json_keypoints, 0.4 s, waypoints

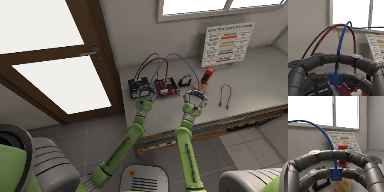R 527 -258 1069, 90 -36 23, -37 -93 -1, 0, tips 19 -9 129, 18 0 130, -18 17 130, -18 -18 130. L 538 18 1069, 97 -17 19, -17 -98 0, 0, tips 18 9 131, 18 -5 132, -18 -18 130, -18 18 130. Base. Camera 105 6 1589, 58 5 -81, 9 -100 0
{"right": {"points": [418.2, -214.4, 1042.0, 530.4, -248.6, 1069.3, 523.0, -267.2, 1069.1], "thumb": [18.6, -9.3, 128.9], "index": [18.4, -0.1, 129.7], "middle": [-18.4, 17.2, 130.4], "ring": [-18.4, -17.8, 130.5]}, "left": {"points": [421.9, 38.4, 1046.5, 536.2, 8.3, 1069.3, 539.7, 28.0, 1069.2], "thumb": [18.3, 9.3, 130.6], "index": [18.4, -4.9, 131.7], "middle": [-18.4, -17.8, 129.6], "ring": [-18.4, 17.7, 129.8]}, "base": [0.0, 0.0, 0.000]}

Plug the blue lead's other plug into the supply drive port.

{"right": {"points": [417.6, -214.5, 1042.4, 529.8, -248.7, 1069.6, 522.3, -267.3, 1069.5], "thumb": [18.5, 7.7, 116.9], "index": [18.4, -26.2, 105.6], "middle": [-18.4, -11.3, 109.9], "ring": [-18.4, 11.1, 109.5]}, "left": {"points": [421.1, 38.4, 1046.9, 535.5, 8.2, 1069.7, 538.9, 27.9, 1069.7], "thumb": [18.4, -9.1, 115.0], "index": [18.4, 23.9, 105.0], "middle": [-18.4, 10.1, 110.6], "ring": [-18.4, -10.2, 109.7]}, "base": [1.9, -14.5, 0.026]}
